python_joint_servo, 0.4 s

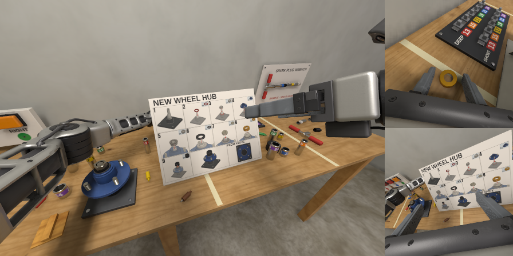R joints 71 57 -31 140 -97 73 50, 375 -105 1163, 61 63 -48, 60 -76 -25, 110. L joints 79 26 -96 46 -54 30 -45, 714 153 880, 59 -52 -61, -66 -75 0, 57. Torso joints 379. Base. Camera 128 13 1273, 83 12 -54, 14 -99 0
right.servo_j([1.242, 1.003, -0.547, 2.439, -1.695, 1.282, 0.874])
right.gripper.move(0.110)
left.servo_j([1.383, 0.460, -1.673, 0.795, -0.945, 0.529, -0.786])
left.gripper.move(0.057)
torso.move(0.379)
base.move(0.000, 0.000, 0.000)

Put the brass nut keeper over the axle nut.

left.servo_j([1.378, 0.459, -1.671, 0.794, -0.945, 0.526, -0.789])
left.gripper.move(0.017)
